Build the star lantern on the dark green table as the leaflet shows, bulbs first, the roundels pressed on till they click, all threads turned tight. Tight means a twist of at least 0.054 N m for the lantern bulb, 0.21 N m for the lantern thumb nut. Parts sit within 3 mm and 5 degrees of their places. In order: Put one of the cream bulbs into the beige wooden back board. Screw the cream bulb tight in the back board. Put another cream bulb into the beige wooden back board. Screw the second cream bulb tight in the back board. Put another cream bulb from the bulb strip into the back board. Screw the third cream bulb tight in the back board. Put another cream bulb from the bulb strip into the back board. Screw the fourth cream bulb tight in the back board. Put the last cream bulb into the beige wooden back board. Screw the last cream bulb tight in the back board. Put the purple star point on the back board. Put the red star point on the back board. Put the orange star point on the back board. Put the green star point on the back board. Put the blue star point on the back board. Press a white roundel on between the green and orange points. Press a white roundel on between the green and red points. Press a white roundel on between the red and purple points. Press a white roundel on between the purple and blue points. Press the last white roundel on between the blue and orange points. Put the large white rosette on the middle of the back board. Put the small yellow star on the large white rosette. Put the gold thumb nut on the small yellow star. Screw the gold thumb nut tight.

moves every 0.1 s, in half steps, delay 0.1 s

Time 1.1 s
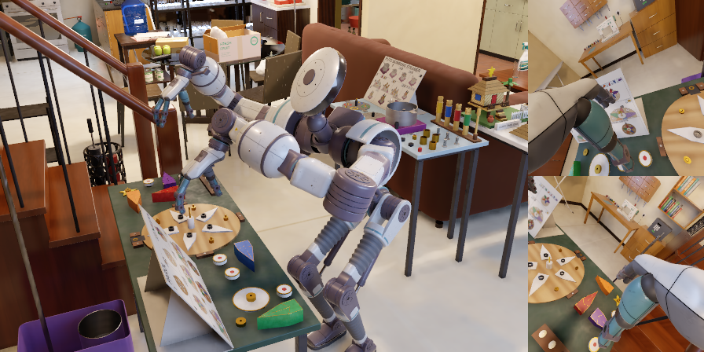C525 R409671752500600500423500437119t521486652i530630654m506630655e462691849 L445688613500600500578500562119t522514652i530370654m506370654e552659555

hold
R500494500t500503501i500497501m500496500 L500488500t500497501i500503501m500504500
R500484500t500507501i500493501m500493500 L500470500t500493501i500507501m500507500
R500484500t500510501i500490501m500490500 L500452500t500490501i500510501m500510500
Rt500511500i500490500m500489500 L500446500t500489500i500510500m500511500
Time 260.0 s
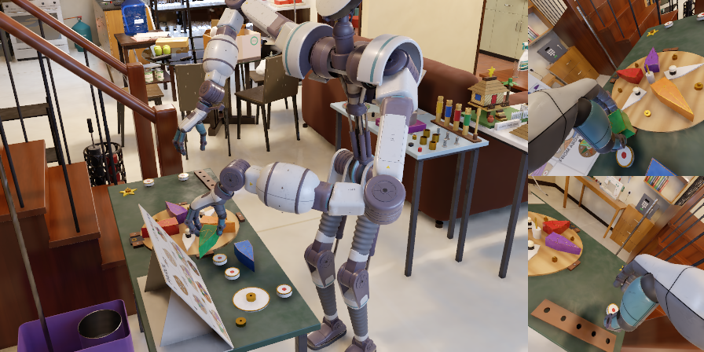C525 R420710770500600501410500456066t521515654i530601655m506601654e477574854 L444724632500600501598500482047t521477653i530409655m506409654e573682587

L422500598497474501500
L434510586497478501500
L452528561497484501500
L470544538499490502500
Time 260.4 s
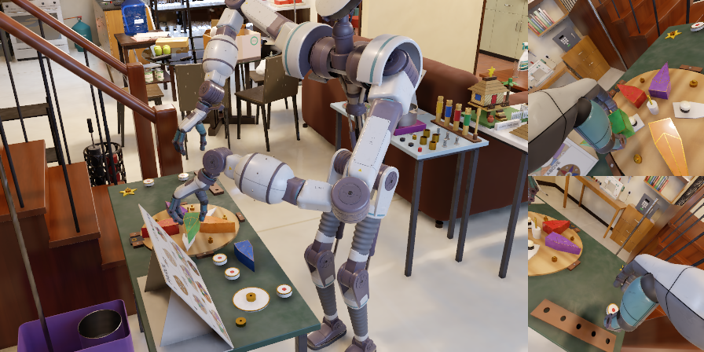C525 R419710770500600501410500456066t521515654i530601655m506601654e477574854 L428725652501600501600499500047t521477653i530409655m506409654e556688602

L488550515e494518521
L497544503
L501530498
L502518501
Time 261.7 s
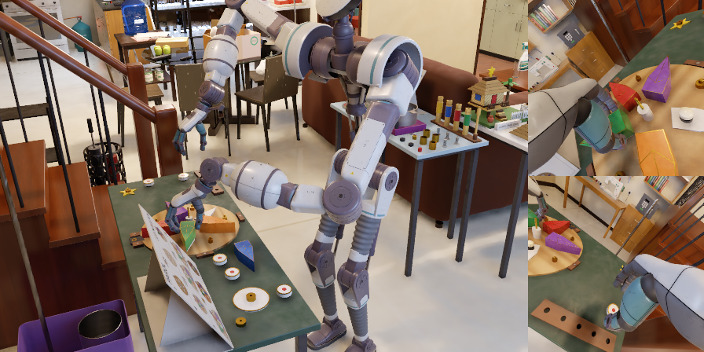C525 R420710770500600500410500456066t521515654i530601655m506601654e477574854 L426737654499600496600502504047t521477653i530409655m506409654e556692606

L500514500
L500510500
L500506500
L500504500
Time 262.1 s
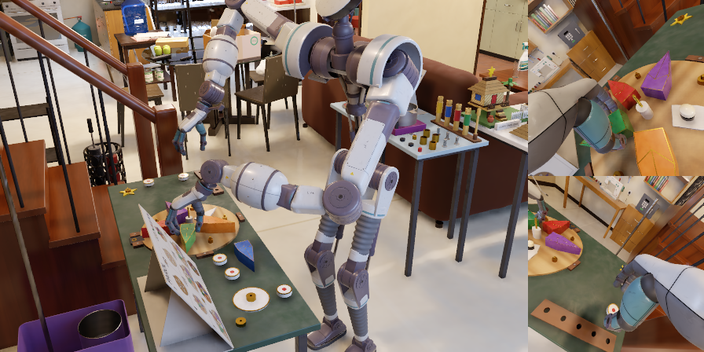C525 R420710770500600500410500456066t521515654i530601655m506601654e477574854 L425739654499600496600501505047t521477653i530409655m506409654e556693607

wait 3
L500502500
hold
hold
L501504498t501494499i500504499m500502499
Lt500501500i500501500m500501500
Li500499500m500499500
L500502500t500501500
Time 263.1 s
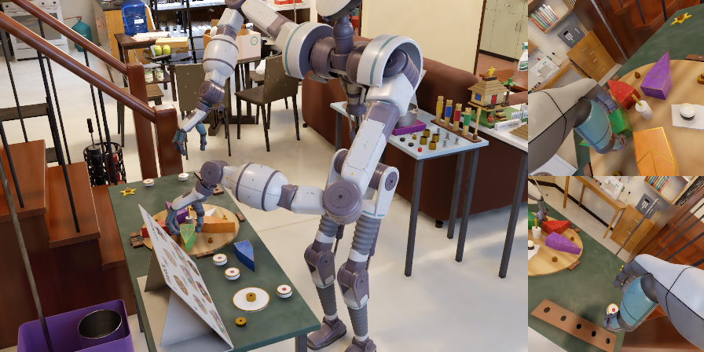C525 R420710770500600500410500456066t521515654i530601655m506601654e477574854 L425740654499600495600501505050t521478653i530408655m506408654e556693607

Li500499500m500499500
L500500500t500501500i500499500m500498500
Lt500505500i500494500m500494500
L500498500t500509500i500491500m500492500
L500484500504500500500t500511500i500489500m500490500
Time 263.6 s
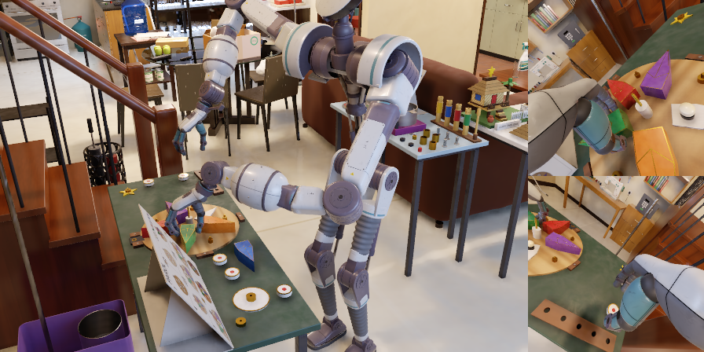C525 R420710770500600500410500456066t521515654i530601655m506601654e477574854 L426740654499600495600501505060t521483653i530403655m506402655e556693607

L501468498510502497500i500491500m500491500
L505452493507516498500
L513446490503532499500
L529452481501552498500e516446438
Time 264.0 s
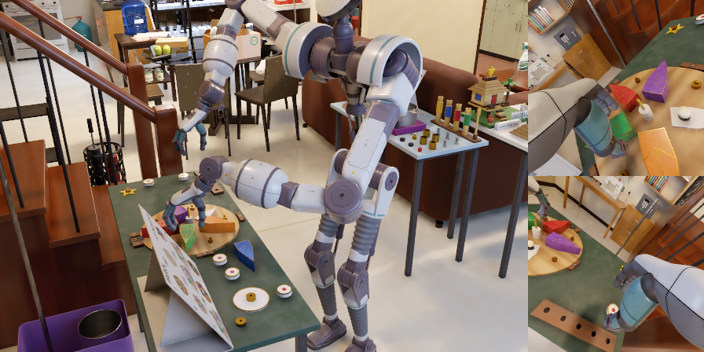C525 R419710770500600500410500456066t521515654i530601655m506601654e477574854 L427731653499600499600501493076t521490653i530394655m506394654e556689602

L544466475501568498500e526438429
L554478468503578499500
L556486468503580499500
L551492469503580499500
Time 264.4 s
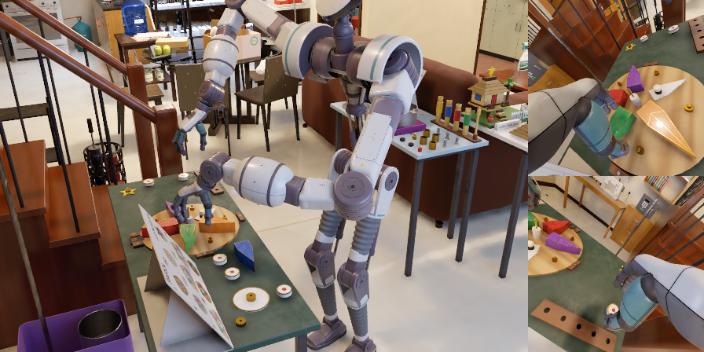C525 R420710770500600500410500456066t521515654i530601655m506601654e477574854 L438726647499600498582500443077t521491653i530394655m506393654e562677588

L549494470503582497500
L549498470503582497500
L548498472503582497500
L548502472501580496500
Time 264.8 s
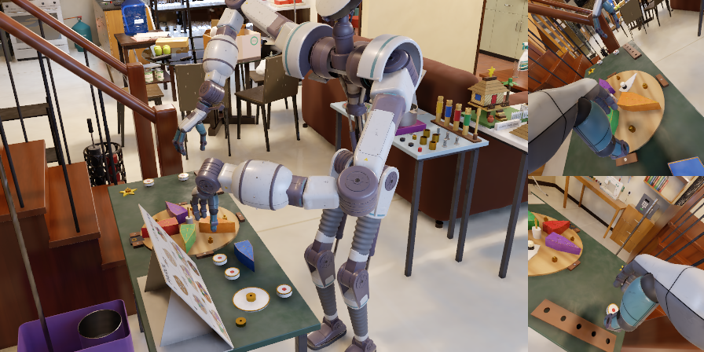C525 R420710770500600500410500456066t521515654i530601655m506601654e477574854 L448725641498600499535500406077t521491653i530394655m506393654e562672585

L547500474500580496500
L547502473500582496500
L548504472500582496500
L548504472500582496500e466474504
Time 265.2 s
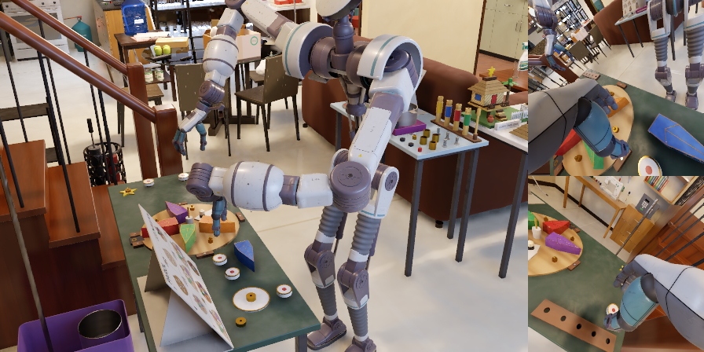C525 R420710770500600500410500456066t521515654i530601655m506601654e477574854 L458725635498600500476500403077t521491653i530394655m506393654e556668586

L550506471499580497500e470472501
L553508469497580497500e477472497
L553510469497580497500e477450487
L550516471497574497500e475424477
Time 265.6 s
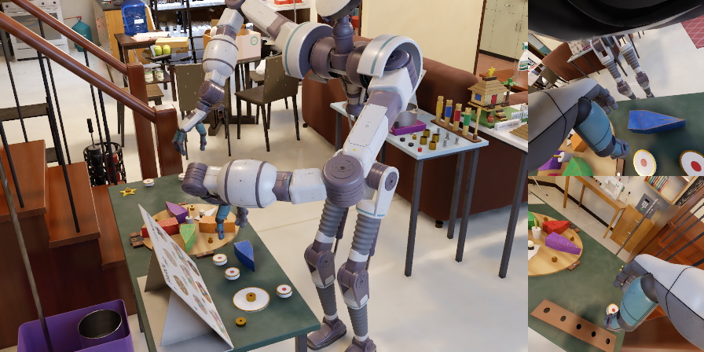C525 R420710770500600500410500456066t521515654i530601655m506601654e477574854 L469727629498600500426499433077t521491653i530394655m506393654e552661584

L543518472499562497500e477416476
L532522480500546496500e483448489
L519524490499530497500e487484501
L508520497499516497500
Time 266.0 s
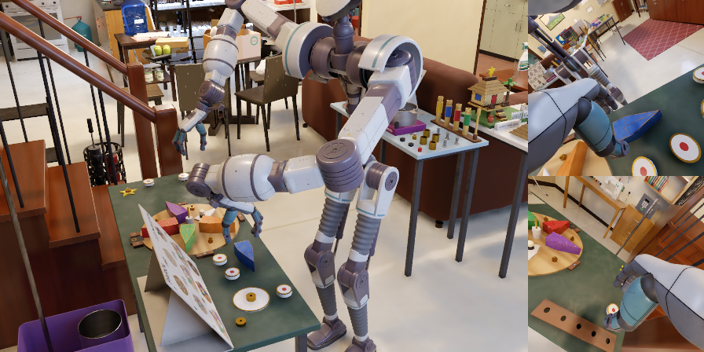C525 R420710770500600500410500456066t521515654i530601655m506601654e477574854 L476732625499600500407499463077t521491653i530394655m506393654e549650581

L501512496
L501506498
L500504500
hold
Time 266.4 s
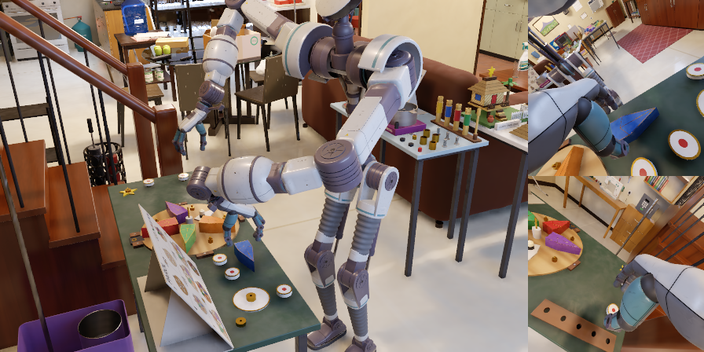C525 R420710770500600500410500456066t521515654i530601655m506601654e477574854 L476733625500600500406500466077t521491653i530394655m506393654e548650582

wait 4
L500498500
hold
hold
hold
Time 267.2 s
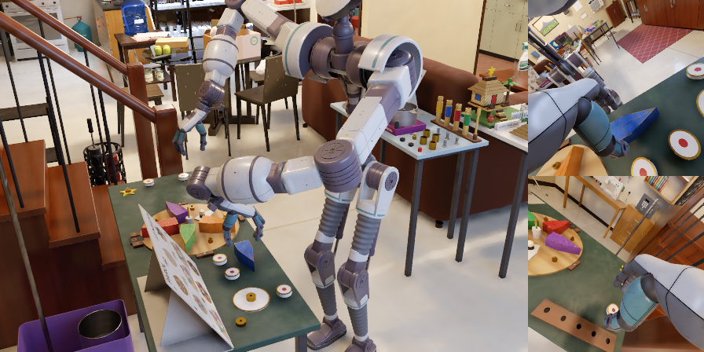C525 R420710770500600500410500456066t521515654i530601655m506601654e477574854 L476733625500600500406500466077t521491653i530394655m506393654e548650582

L499514502t500496500i500501500m500502500
L497528503t500494500i500504500m500505500
L499536504
L497532501t500499500i500499500m500501500
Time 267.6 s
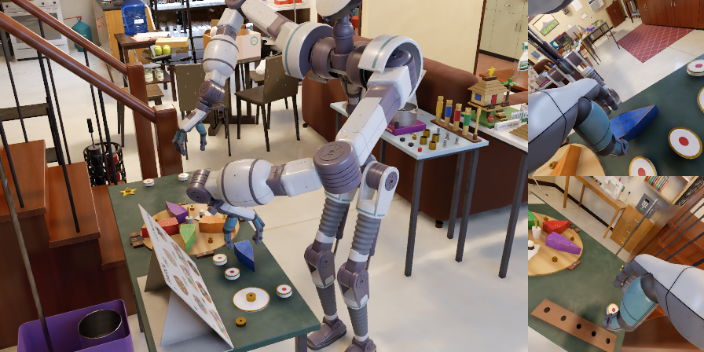C525 R420710770500600500410500456066t521515654i530601655m506601654e477574854 L476738625500600500406500466068t522486653i530397655m506397655e547653583

L500524500t500496500i500502500m500501500
L500514500t500499500i500501500m500502500
L500508500t500498500m500501500
Lt500494500i500504500m500503500
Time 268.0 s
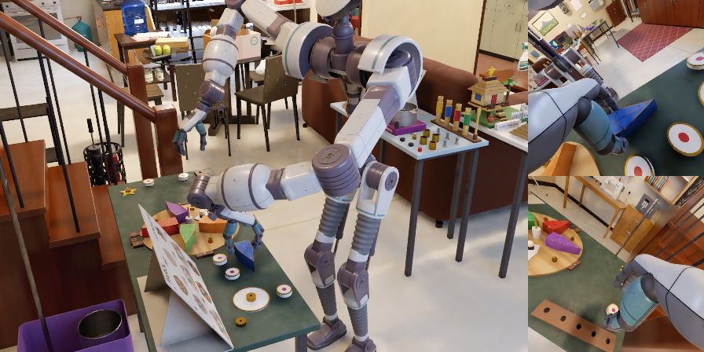C525 R420710770500600500410500456066t521515654i530601655m506601654e477574854 L476742625500600500406500466065t522484653i530398655m506399655e547655584

Lt500501500i500502500m500501500
hold
hold
hold
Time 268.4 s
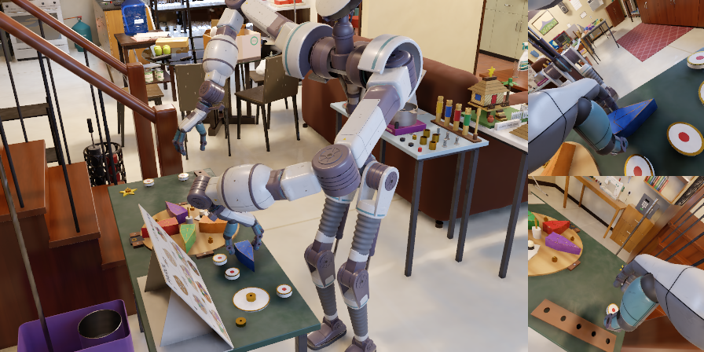C525 R420710770500600500410500456066t521515654i530601655m506601654e477574854 L476742625500600500406500466064t521484653i530400655m506400655e547655584

L501500498t500498500i500502500m500502500
L501500496t500495500i500505500m500505500
Lm500505500
Lt500496500i500505500m500505500
Lt500496500i500505500m500505500
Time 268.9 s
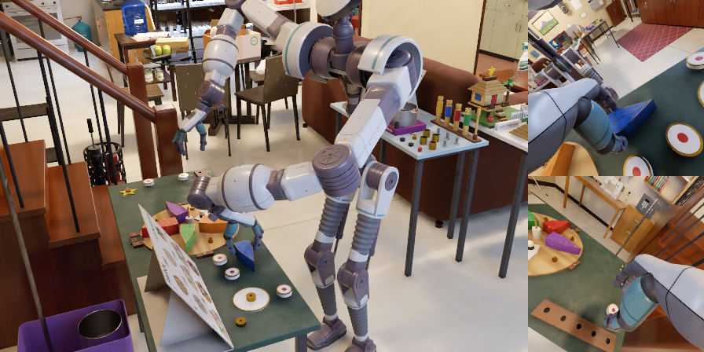C525 R420710770500600500410500456066t521515654i530601655m506601654e477574854 L476742625500600500406500466056t522480653i530404655m506404655e547655584

Li500505500m500505500
Lt500496500i500506500m500505500
Lt500501500i500501500m500501500
Lt500496499i500503499m500501499
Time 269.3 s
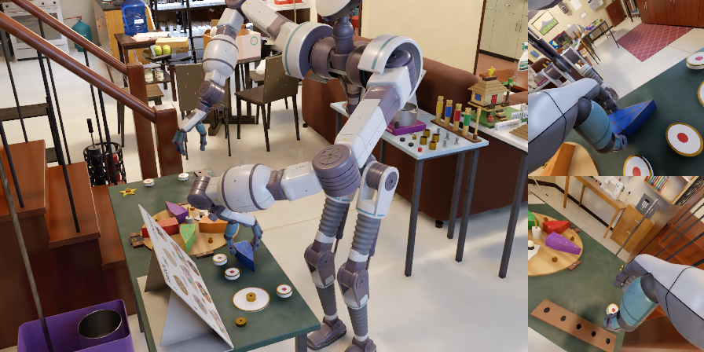C525 R420710770500600500410500456066t521515654i530601655m506601654e477574854 L476742625500600500406500466049t522479653i530409655m506409655e547655584

Lt500491499i500505499m500502499
L500498500t501487499i500507499m500503499
L499486502500496500500t501488499
L496470505500490500500t501488498i500508498m500505499
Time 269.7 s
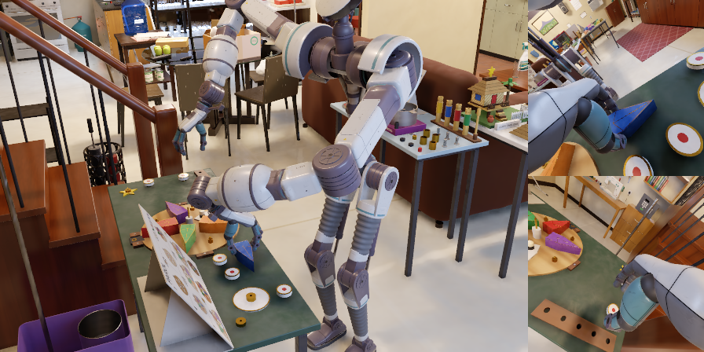C525 R419710770500600500410500456066t521515654i530601655m506601654e477574854 L476741625500600500406500465048t522477653i530409655m506409654e547655584

L488456519500474500500i500509498e501484492
L476452538500458500500
L462456558500442500500i500508499
L453466574502430501500
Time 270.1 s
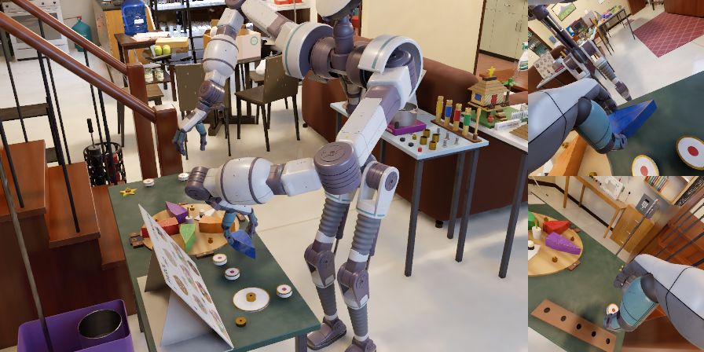C525 R420710770500600500410500456066t521515654i530601655m506601654e477574854 L471731632500600499421499439047t522477653i530410654m506410654e547653583

L449476579502424501500e502516507
L449482579502422501500e506514502
L450486577501422503500e511518500
L455490577501422503500e517522500
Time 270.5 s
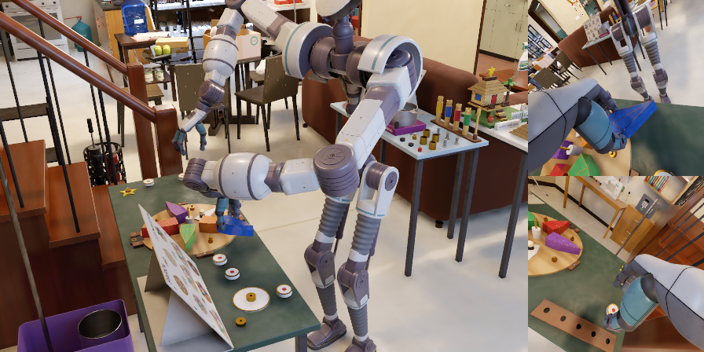C525 R420711770500600500410500456066t521515654i530601655m506601654e477574854 L460727649501600498466499406047t522477653i530410655m506410654e547656584

L453490576503422503500e516516498
L451490575503420503500
L453496576503422503500
L453494576503424503500
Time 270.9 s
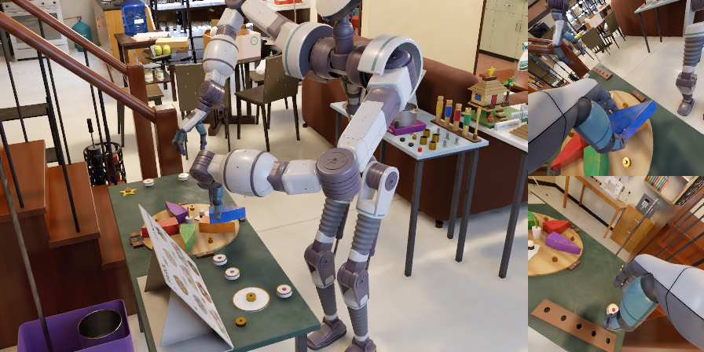C525 R420710770500600500410500456066t521515654i530601655m506601654e477574854 L450725665501600499523498403047t522477653i530410655m506410654e549659585

L451496580501426503500e492526520
L450500581500428504500e495570545
L452504578500436504500e490582556
L457510569500444504500
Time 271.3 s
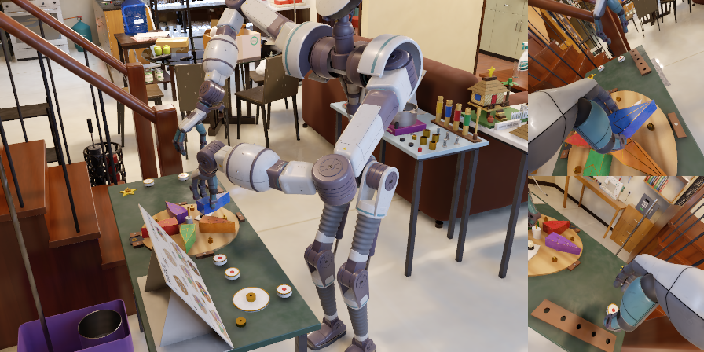C525 R420711770500600500410500456066t521515654i530601655m506601654e477574854 L440725681502600500568498427047t522477653i530410655m506410654e546669593

L467522551500460504500
L482540529500476504500
L493548512499488504500
L499542504
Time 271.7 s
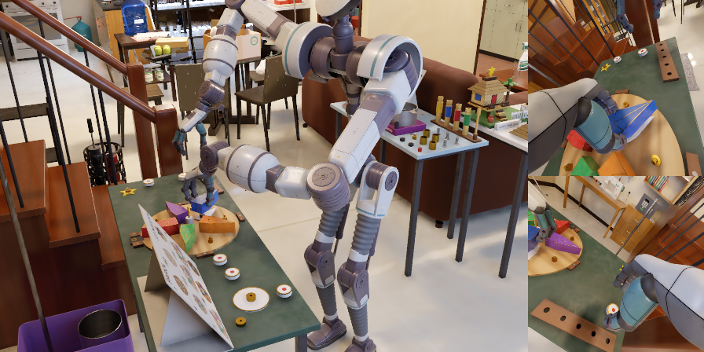C525 R419710770500600500410500456066t521515654i530601655m506601654e477574854 L435732689501600500582499443047t522477653i530410655m506410654e544677600

L500530500
L500518500
L500508500
L502504501
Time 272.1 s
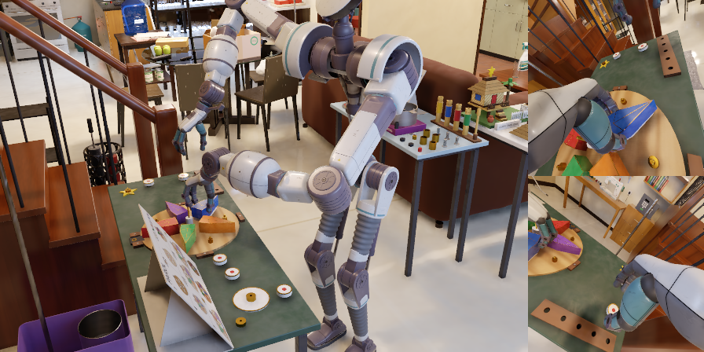C525 R420710770500600500410500456066t521515654i530601655m506601654e477574854 L435736689500600500582500443047t522477653i530410655m506410654e545679601

hold
hold
hold
L501500498500498500500
L501502498
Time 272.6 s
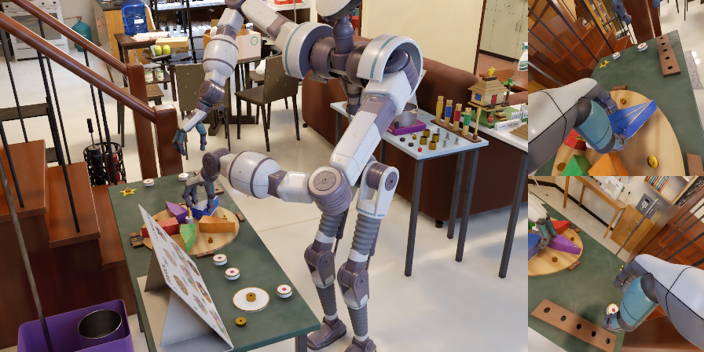C525 R420710770500600500410500456066t521515654i530601655m506601654e477574854 L435737688500600500582500443047t522477653i530410655m506410654e545679601

L503508499500498500500
L502512501
L500514500
L498510499
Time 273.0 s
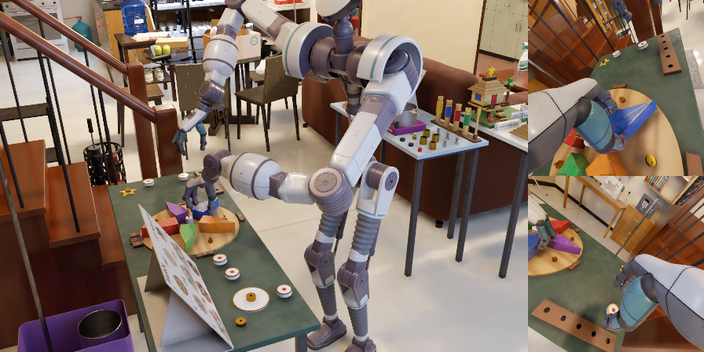C525 R420710770500600500410500456066t521515654i530601655m506601654e477574854 L435739688499600500583500444047t522477653i530410655m506410654e546681602

L500506500
L502502501
L500502500
L500502500
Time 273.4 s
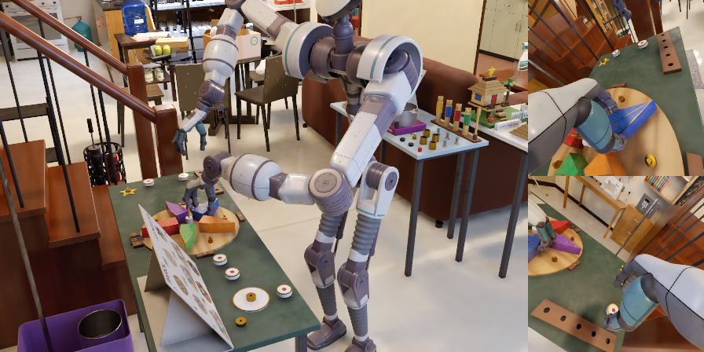C525 R420710770500600500410500456066t521515654i530601655m506601654e477574854 L435740688499600500583500444047t522477653i530410655m506410654e546681602

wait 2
Lt501494500i500504500m500502500
Lt501500500i500500501m500501500
Lt500501500i500499500m500499500
hold
Lt500501500i500499499m500499500
Li500499500m500498500
Lt500505500i500495500m500494500
L500498500t500508500i500491500m500491500
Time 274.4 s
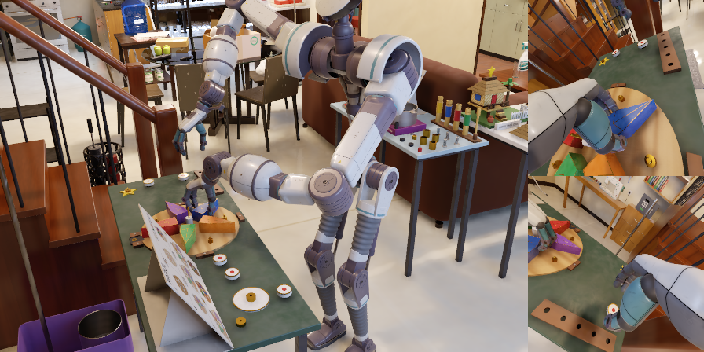C525 R420710770500600500410500456066t521515654i530601655m506601654e477574854 L435740688500600500583500444054t522480653i530407655m506406655e546681602

L500484500t500506500
L500468500500498500500t500502500
L500446496500492500500
L503432486501482498500e498478482
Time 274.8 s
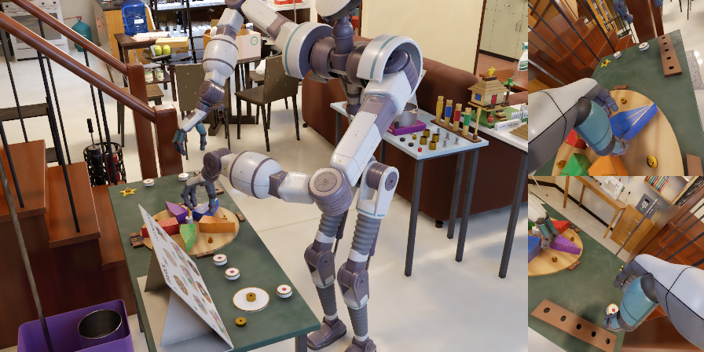C525 R419710770500600500410500456066t521515654i530601655m506601654e477574854 L435733688500600500584500446066t521486653i530399655m506399655e546679601

L510430463500470500500
L519444436500458500500
L529468406501444498500
L535486385500434500500
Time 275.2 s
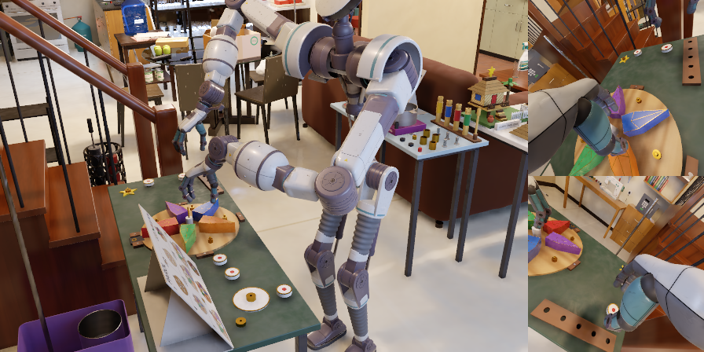C525 R419710770500600500410500456066t521515654i530601655m506601654e477574854 L439721675500600500597500474066t521485653i530399655m506399655e553678594

L536506377498428499500e572522475
L536516377498424499500e564522485
L534522376498422499500e557526492
L535528378496424499500e550528498
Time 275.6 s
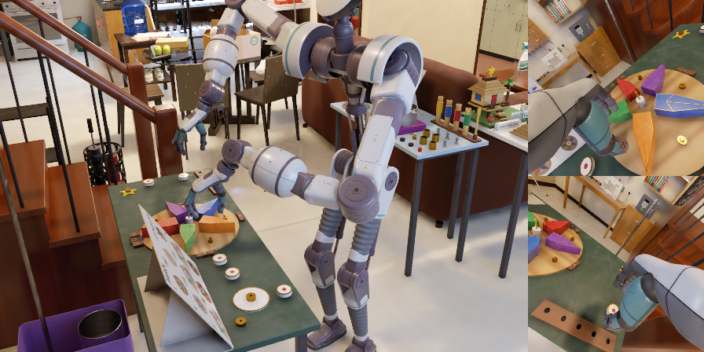C525 R420710770500600500410500456066t521515654i530601655m506601654e477574854 L447723649499600502596500529066t521485653i530399655m506399655e568683590

L535532378496426499500e542524502
L534532382496432499500e535520503
L531538396496442499500e528518505
L524540417496454499500e521516506
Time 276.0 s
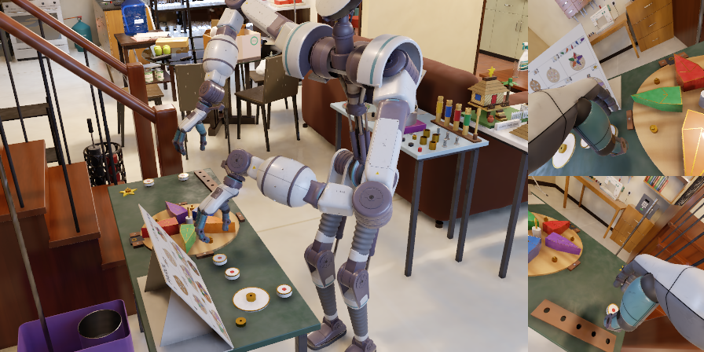C525 R420710770500600500410500456066t521515654i530601655m506601654e477574854 L454730624499600501570500571066t521485653i530399655m506399655e577688591

L515538446496470499500
L509534471498482499500
L504524489
L501514498498498499500
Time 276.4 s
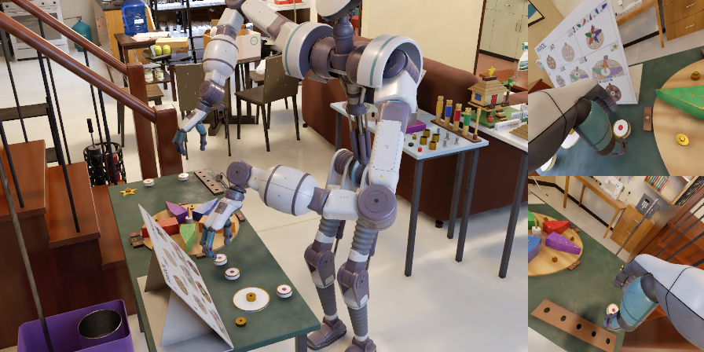C525 R420710770500600500410500456066t521515654i530601655m506601654e477574854 L456736616499600501558500581066t521485653i530399655m506399655e579691592

L500508500
hold
L500502500
hold
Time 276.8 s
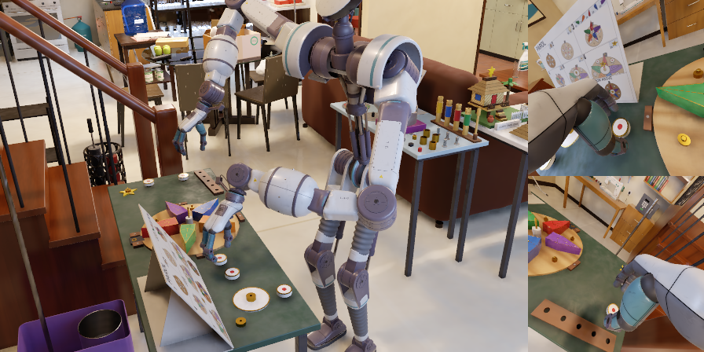C525 R420710770500600500410500456066t521515654i530601655m506601654e477574854 L456738616500600500558500581066t521485653i530399655m506399655e579691592

hold
L500516500t500495500i500504500m500504500
L500530500t500494500i500505500m500505500
L499532502i500505500m500505500
L498520499500500500500i500501500m500501500
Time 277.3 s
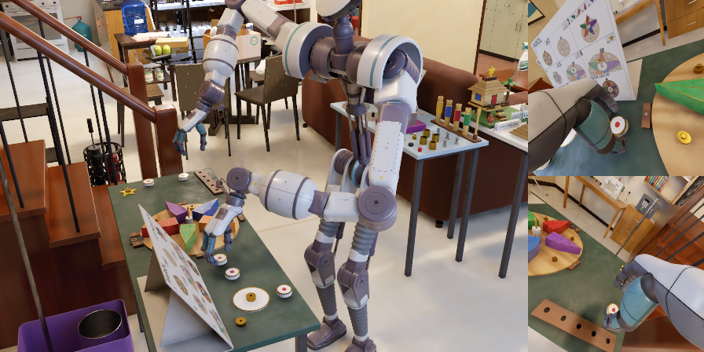C525 R420710770500600500410500456066t521515654i530601655m506601654e477574854 L456742616500600500558500581057t522480653i530403655m506403655e580693594

L500514500t500494500i500503500m500502500
L502508501t500501500i500501500m500501500
Lt500497500i500504500m500503500
L500500500t500502500i499500500m500501500
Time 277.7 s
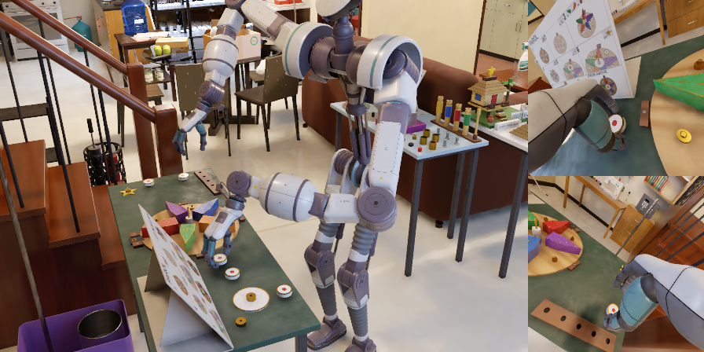C525 R420710770500600500410500456066t521515654i530601655m506601654e477574854 L456744616500600500558500581052t522478653i530406655m506405655e580693594

Li500499500
Li500499500m500499500
Lt500499500i500502500m500502500
Lt500495500i500505500m500505500
Li500505500
Lt500495500i500505500m500505500
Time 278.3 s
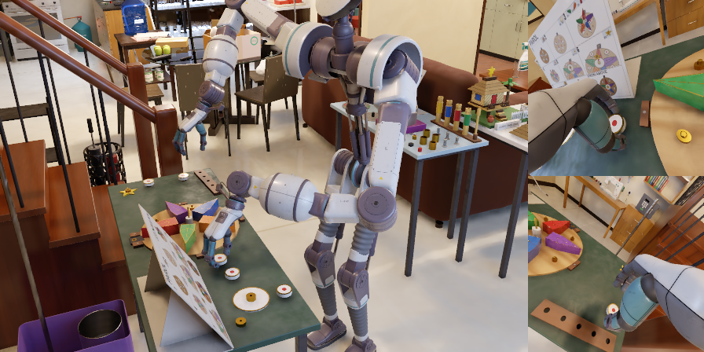C525 R420710770500600500410500456066t521515654i530601655m506601654e477574854 L456744616500600500558500581046t522475653i530409655m506409655e580693594

Lt500496500i500505500m500505500
Lt500496500i500505500m500505500
Lt500501500i500505500m500502500
Lt500490498i500506499m500503499
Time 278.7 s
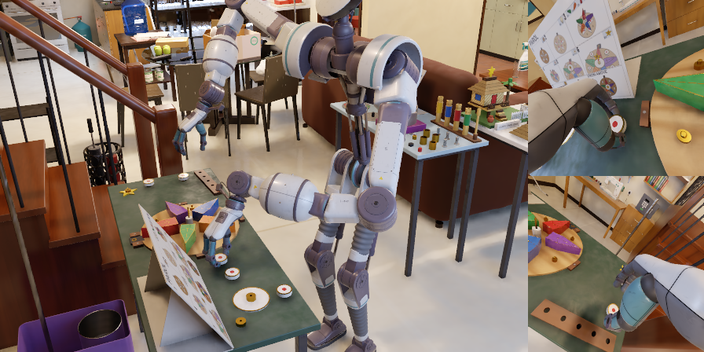C525 R420710770500600500410500456066t521515654i530601655m506601654e477574854 L456744616500600500558500581040t522474654i530413655m506413655e580693594

Lt501478495i500512497m500506498
Lt503468491i500517495m500509497
Li500518495
L500498500t503470491i499520494m501512496
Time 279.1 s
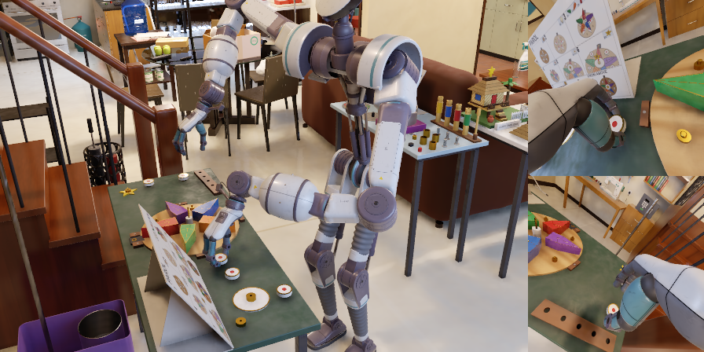C525 R420710770500600500410500456066t521515654i530601655m506601654e477574854 L456744616500600500558500581036t521471653i530414655m505414655e580693594

L499486502i499520494e494492493
L498470506e490488492
L492454520e479490498
L482446545e461494511
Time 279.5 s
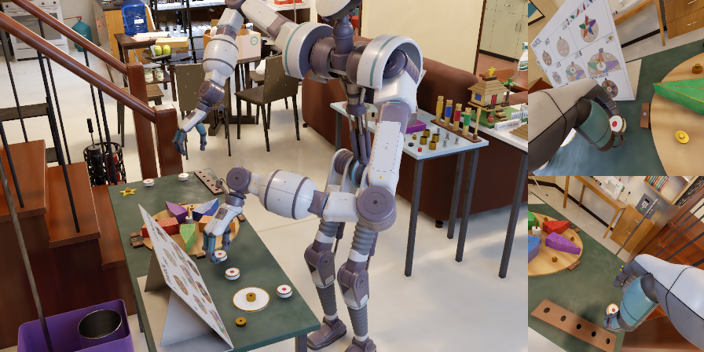C525 R420710770500600500410500456066t521515654i530601655m506601654e477574854 L455738618500600500558500581036t521471653i530415655m506414655e578691593

L471454579e440504528
L464470602e427512544
L463488604e429516554
L468498586e441514550
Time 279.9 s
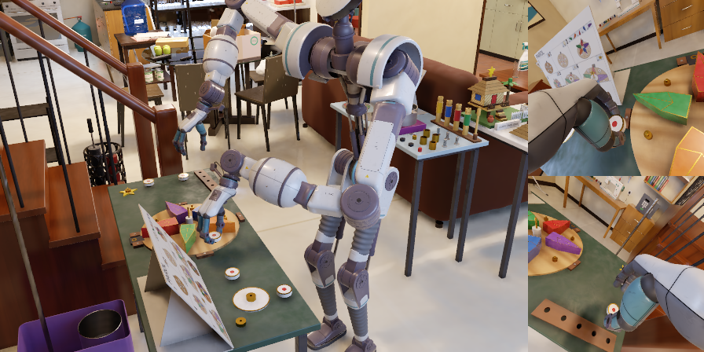C525 R419710770500600500410500456066t521515654i530601655m506601654e477574854 L449731637500600500558500581036t521471653i530415655m506414655e564693602

L479514558e464514537
L489524532e484514524
L496520511e496506511
L499514504
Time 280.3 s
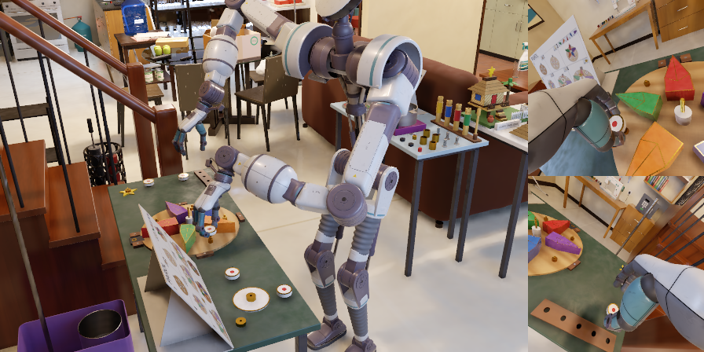C525 R420710770500600500410500456066t521515654i530601655m506601654e477574854 L445735646500600500558500581036t521471653i530415655m506414655e559696607

hold
L502504501
hold
hold
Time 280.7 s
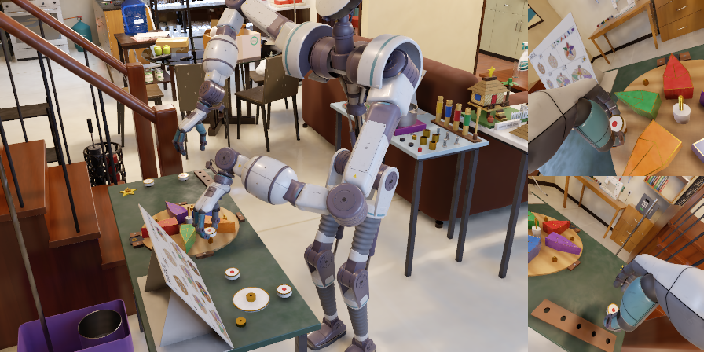C525 R420710770500600500410500456066t521515654i530601655m506601654e477574854 L446736646500600500558500581036t521471653i530415655m506414655e560696607

hold
L499500502
L499502504t504470491m500512496
L499506504
L500512500
L501514498
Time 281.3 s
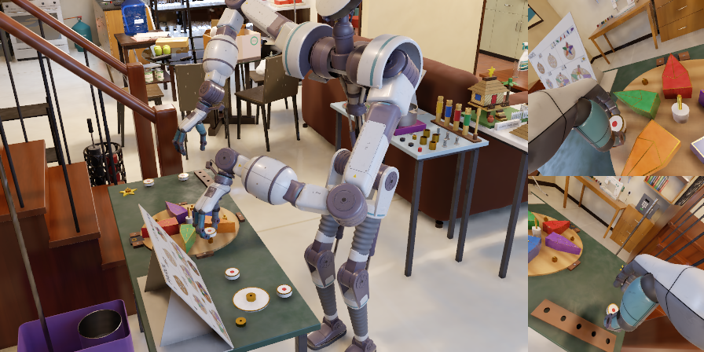C525 R420710770500600500410500456066t521515654i530601655m506601654e477574854 L445737646500600500558500581036t522471653i530415655m505414654e560696608

L502514501
L500512500
L500512500
L500516500
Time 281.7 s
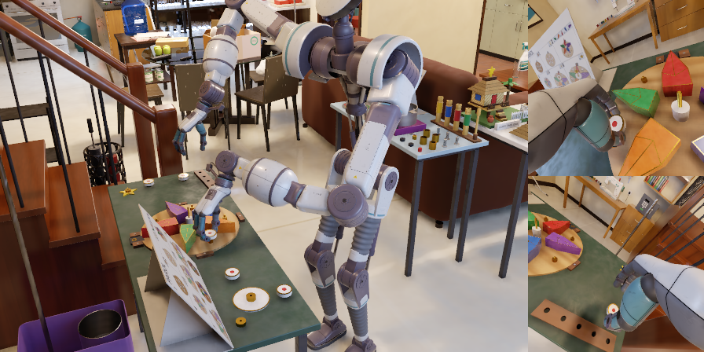C525 R420710770500600500410500456066t521515654i530601655m506601654e477574854 L445739646500600500558500581036t522471653i530415654m505414654e560697609

L500520500
L500522500
L502524501
hold
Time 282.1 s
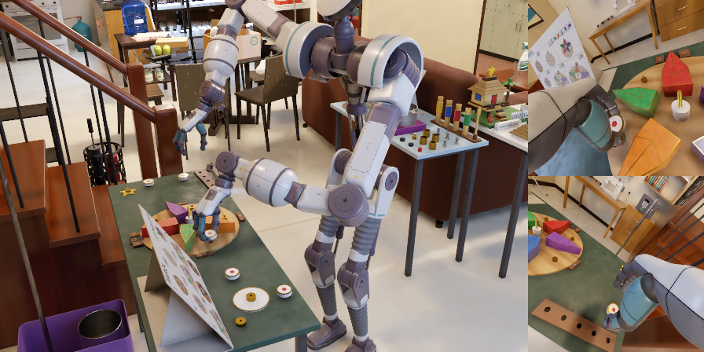C525 R420710770500600500410500456066t521515654i530601655m506601654e477574854 L445739646499600500558501581036t522471653i530415654m505414654e561697609

hold
L500514500
L500506500
L500500500
L500496500
